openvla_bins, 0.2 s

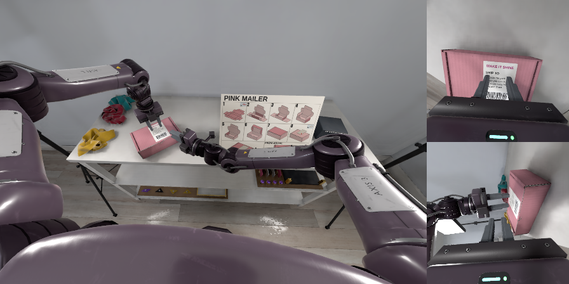R -172 -33 619, -82 -38 42, 9 65 76, 14. L -292 -80 718, -3 57 82, 82 -46 34, 36. Base. Head 9 53. Camera 612, 0 -60 -80

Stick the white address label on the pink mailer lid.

128 128 128 128 128 128 33 134 137 127 128 128 128 83 128 128 128 128 128
